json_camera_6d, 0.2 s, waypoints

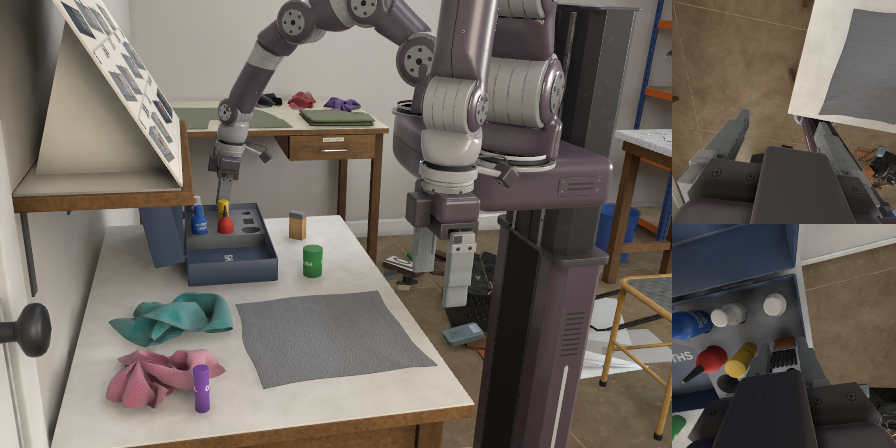R -276 -52 1589, -18 93 31, -21 -34 92, 38. L 131 70 839, -3 94 34, -24 -34 91, 94. Base. Camera 574, 3 -94 -35
{"right": {"position": [-0.276, -0.052, 1.589], "rotation": [-0.961, -0.106, -0.255, -0.205, -0.343, 0.917], "gripper": 0.038}, "left": {"position": [0.131, 0.070, 0.839], "rotation": [-0.970, 0.053, -0.239, -0.243, -0.339, 0.909], "gripper": 0.094}, "base": [0.000, 0.000, 0.000]}

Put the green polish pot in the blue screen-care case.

{"right": {"position": [-0.276, -0.052, 1.589], "rotation": [-0.961, -0.107, -0.255, -0.205, -0.343, 0.917], "gripper": 0.038}, "left": {"position": [0.131, 0.070, 0.839], "rotation": [-0.970, 0.053, -0.239, -0.243, -0.340, 0.909], "gripper": 0.094}, "base": [0.000, 0.000, 0.000]}
